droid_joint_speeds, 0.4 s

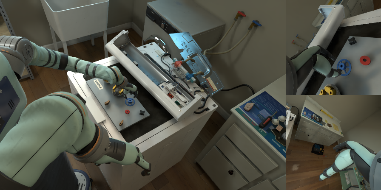R joints 119 67 -80 100 -117 100 -152, 468 -161 529, 0 0 -100, 100 0 0, 81, tips 13 -10 103, 18 89 104, 3 90 105. L joints 7 43 -9 102 45 -82 63, 448 397 60, -1 -1 -100, -94 -34 1, 22, tips 12 -15 104, 13 -63 105, 5 -37 62. Torso joints 434. Base. Camera 479 -320 969, 3 63 -77, 99 9 11

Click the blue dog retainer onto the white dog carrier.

[0.00, 0.00, 0.00, 0.00, 0.00, 0.00, 0.00, 0.00, 0.000, 0.000, 0.000, 0.000, 0.000, 0.000, 0.000, 0.000, 0.000, 0.00, -0.01, -0.01, 0.00, -0.01, 0.00, 0.00, 0.73, 0.000, 0.000, 0.000, 0.000, 0.000, 0.000, 0.000, 0.000, 0.000, 0.000, 0.000, 0.000, 0.000]
